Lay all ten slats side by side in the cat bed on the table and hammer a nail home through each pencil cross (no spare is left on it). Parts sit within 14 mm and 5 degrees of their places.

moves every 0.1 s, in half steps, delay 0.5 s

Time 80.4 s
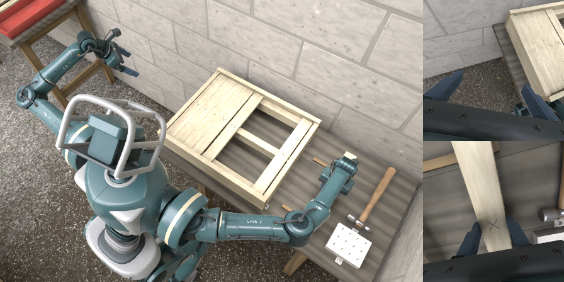C559 R601802371500600500580500440046e552734315 L410745489553582522539500408110e323731439

R428444552500500500500
R425458558500500496500
R423470561498500492500
R419486563496500491500
R418496565496500491500e496482556
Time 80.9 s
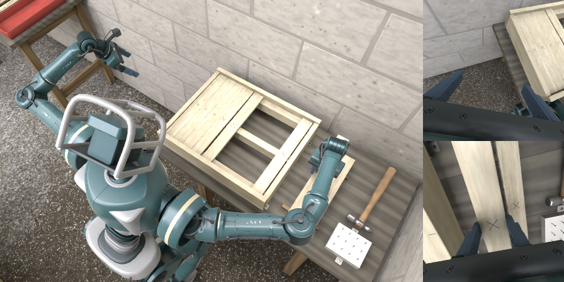C559 R586782382500600500580500440046e552726315 L410745489553582522539500408110e323731440

R418502565496500491500
R420504562496500491500
R425506558498500492500
R438504549497500493500
R463502529
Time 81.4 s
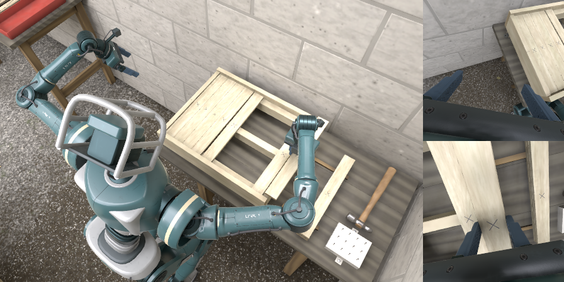C559 R566776398507600498580493440046e551722325 L410745489553582522539500408110e323731440

hold
hold
hold
R499508502
R497516505
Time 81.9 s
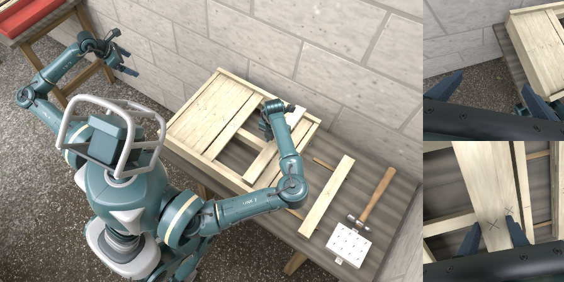C559 R549777412514599494579486440046e549720340 L410745489553582522539500408110e323731440

R498522503500498500500
R497522501
R498518496
R497514493
R500516493499500502500
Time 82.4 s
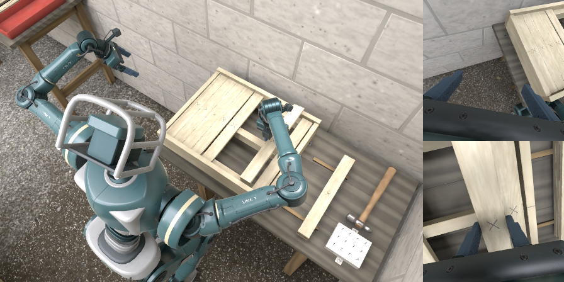C559 R549779412513599495579486440046e549721340 L410745489553582522539500408110e323731440

R500520496496500502500
R504522498496500502500
R505522499496500502500
R509516496
R510512495499500502510
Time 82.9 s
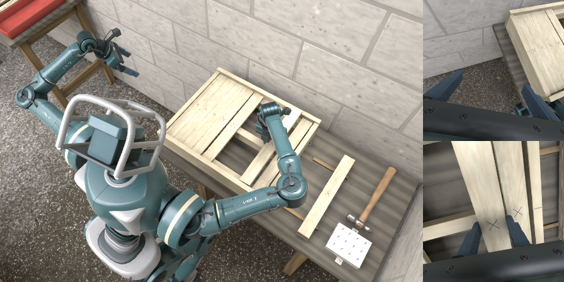C559 R548784411513599495579486441046e549723340 L410745489553582522539500408110e323731440

R509506494500500500508
R505506496
hold
R501502498499500502506
R502480497
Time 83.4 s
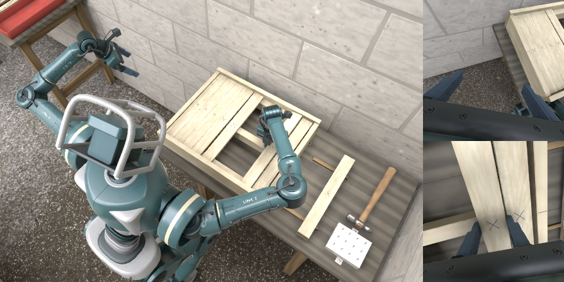C559 R550788411511599492580486441049e549725340 L410745489553582522539500408110e323731439

R506456494501500503503
R528450477505500503500e505476465
R555464459504500505500
R574482444504500505500
R579494440502500504500
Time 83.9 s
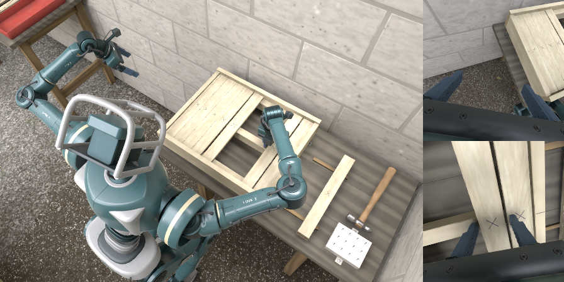C559 R550787410511599492580486441060e549725340 L410745489553582522539500408110e323731439

R580500441502502504500
R580502441502500504500
R580500438504500505500
R581500437504500505500
R579500440502500504500
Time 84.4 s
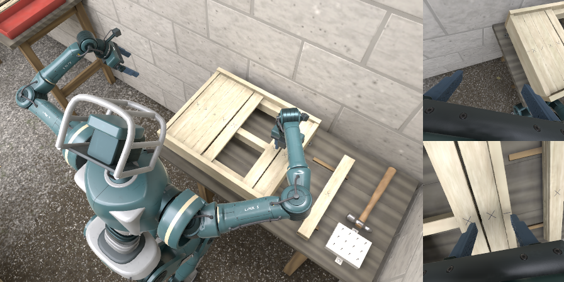C559 R564779399507600495580491441062e551722327 L410745489553582522539500408110e323731440

R580502441502500504500
R580506441502500504500
R575516442502502504500
R555546459e502510501
R533574476
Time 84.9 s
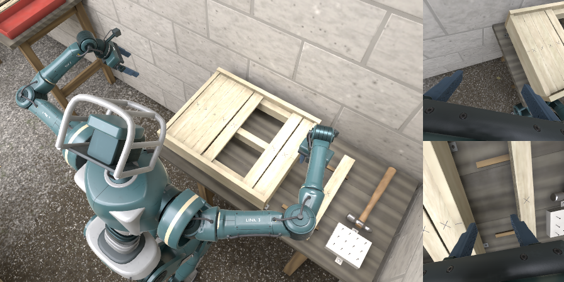C559 R585779383503600498580497440062e552725316 L410745489553582522539500408110e323731439

R515582490
R504570498
R500540500
hold
hold
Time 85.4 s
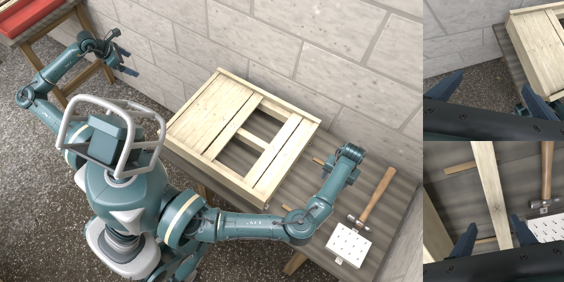C559 R601788370500600500580500440062e552729315 L410745489553582522539500408110e323731439

hold
hold
R496518495502500501497
R492536490
R494542491
R498538496
